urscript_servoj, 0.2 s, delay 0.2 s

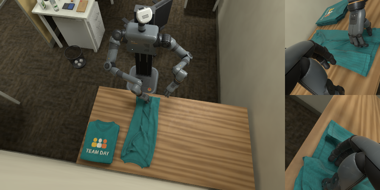R joints 51 20 -58 91 61 -69 -14, 519 100 25, -3 -14 -99, 14 98 -14, 39, tips 17 19 124, 26 75 125, 6 75 125, -15 75 121. L joints -4 51 15 132 70 -80 -8, 475 316 169, 5 -5 -100, -81 58 -7, 52, tips 17 -13 124, 27 -80 125, 6 -81 124, -16 -81 121. Torso joints 581. Base. Camera 1164 199 1557, -41 -7 -91, -17 99 0
servoj([0.8883, 0.3578, -1.0084, 1.5815, 1.0708, -1.2078, -0.2507]) # right
rq_move(150) # right
set_thumb([0.017, 0.019, 0.124]) # right
set_index([0.026, 0.075, 0.125]) # right
set_middle([0.006, 0.075, 0.125]) # right
set_ring([-0.015, 0.075, 0.121]) # right
servoj([-0.0783, 0.8924, 0.2672, 2.2984, 1.2297, -1.4027, -0.1396]) # left
rq_move(118) # left
set_thumb([0.017, -0.013, 0.124]) # left
set_index([0.027, -0.080, 0.125]) # left
set_middle([0.006, -0.081, 0.124]) # left
set_ring([-0.016, -0.081, 0.121]) # left
set_torso([0.581])
set_base([0.000, 0.000, 0.0000])

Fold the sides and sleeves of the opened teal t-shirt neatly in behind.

servoj([0.8828, 0.3543, -1.0126, 1.5709, 1.0680, -1.1983, -0.2581]) # right
rq_move(151) # right
set_thumb([0.017, 0.019, 0.123]) # right
set_index([0.026, 0.074, 0.125]) # right
servoj([-0.0770, 0.8927, 0.2657, 2.2963, 1.2296, -1.4024, -0.1400]) # left
rq_move(117) # left
